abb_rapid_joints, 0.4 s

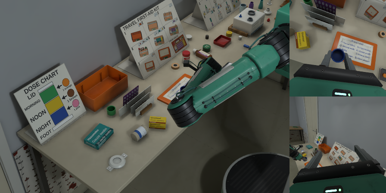R joints 24 40 -4 141 -114 55 -14, 501 -160 482, 65 75 -7, 73 -60 33, 110. L joints 39 64 -75 135 18 -81 -89, 447 293 109, 54 14 -83, 27 -96 1, 41. Torso joints 730. Base. Camera -461 1435 1319, 54 -53 -65, -70 -71 -1
T_ROB_R: MoveAbsJ [23.6,39.9,-4.0,140.5,-114.2,54.7,-13.8], vmax, fine, tool0;
T_ROB_R: g_MoveTo 110.0;
T_ROB_L: MoveAbsJ [39.0,64.2,-75.5,134.7,18.2,-80.9,-89.2], vmax, fine, tool0;
T_ROB_L: g_MoveTo 41.3;
Set_torso [729.9];
Set_base [0.0,0.0,0.0];

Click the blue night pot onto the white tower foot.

T_ROB_R: MoveAbsJ [23.7,39.9,-4.0,140.5,-114.2,54.8,-13.8], vmax, fine, tool0;
T_ROB_L: MoveAbsJ [35.4,79.2,-72.0,132.8,22.2,-73.5,-80.1], vmax, fine, tool0;
T_ROB_L: g_MoveTo 31.0;
Set_base [0.0,-0.1,0.0];
